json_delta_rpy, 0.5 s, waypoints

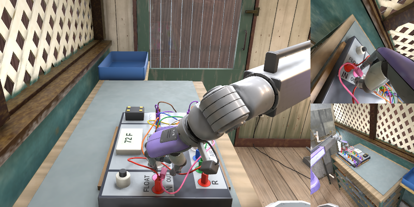R 761 355 92, -7 -35 -94, 97 -23 1, 11, tips 15 27 122, 15 69 123, 6 36 87, -8 31 79, -18 32 71. Base. Camera 790 829 467, -2 -92 -40, -100 2 0

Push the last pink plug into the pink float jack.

{"arm": {"position": {"x": 2.2, "y": 9.3, "z": -1.4}, "rotation": {"roll": -13.9, "pitch": 3.4, "yaw": -0.2}, "grip": 0.12, "thumb": {"thumb_x": 0.0, "thumb_y": -0.3, "thumb_z": 0.1}, "index": {"index_x": 0.1, "index_y": -0.3, "index_z": -0.1}, "middle": {"middle_x": 0.0, "middle_y": 0.5, "middle_z": 0.3}, "ring": {"ring_x": 0.0, "ring_y": -0.2, "ring_z": -0.3}, "little": {"little_x": 1.0, "little_y": 0.6, "little_z": 0.4}}}
